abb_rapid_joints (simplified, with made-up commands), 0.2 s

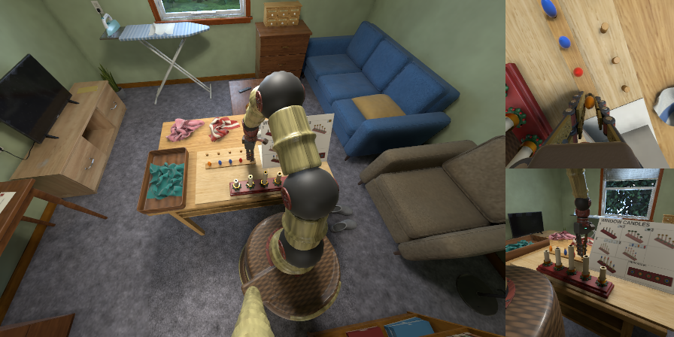R joints 11 20 37 88 0 33 -62, 581 -105 75, 0 0 -100, 77 -64 0, 19. Torso joints 249. Camera 41 159 925, 46 -24 -86, -45 -89 0
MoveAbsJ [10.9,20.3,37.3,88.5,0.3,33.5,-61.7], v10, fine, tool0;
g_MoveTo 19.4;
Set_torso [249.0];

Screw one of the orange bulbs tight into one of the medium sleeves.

MoveAbsJ [12.0,15.3,37.0,92.3,0.3,35.0,-70.8], v200, fine, tool0;
g_MoveTo 10.4;
